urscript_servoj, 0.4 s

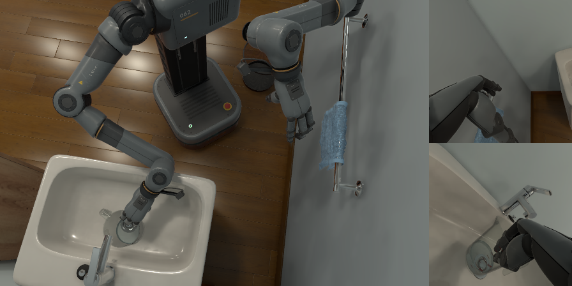R joints 19 70 -44 103 12 -92 100, 534 -503 114, -3 -37 -93, 45 -83 32, 0, tips 17 36 124, 24 53 124, 6 51 123, -13 54 121. L joints 95 45 -54 107 71 -102 77, 552 -14 487, 0 0 -100, -100 0 0, 96, tips 17 13 122, 29 -106 124, 6 -107 125, -18 -107 121. Torso joints 595. Camera 719 -315 1263, -24 15 -96, 50 87 1
servoj([0.3329, 1.2133, -0.7598, 1.7971, 0.2054, -1.6132, 1.7516]) # right
rq_move(255) # right
set_thumb([0.017, 0.036, 0.124]) # right
set_index([0.024, 0.053, 0.124]) # right
set_middle([0.006, 0.051, 0.123]) # right
set_ring([-0.013, 0.054, 0.121]) # right
servoj([1.6660, 0.7773, -0.9427, 1.8636, 1.2471, -1.7862, 1.3463]) # left
rq_move(0) # left
set_thumb([0.017, 0.013, 0.122]) # left
set_index([0.029, -0.106, 0.124]) # left
set_middle([0.006, -0.107, 0.125]) # left
set_ring([-0.018, -0.107, 0.121]) # left
set_torso([0.595])

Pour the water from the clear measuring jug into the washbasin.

servoj([0.2598, 1.2998, -0.7279, 1.9167, 0.1736, -1.5862, 1.7752]) # right
set_thumb([0.020, 0.059, 0.114]) # right
set_index([0.023, 0.042, 0.119]) # right
set_middle([0.006, 0.047, 0.122]) # right
set_ring([-0.013, 0.048, 0.118]) # right
servoj([1.7214, 0.8611, -0.9131, 1.9350, 1.3242, -1.7580, 1.3332]) # left
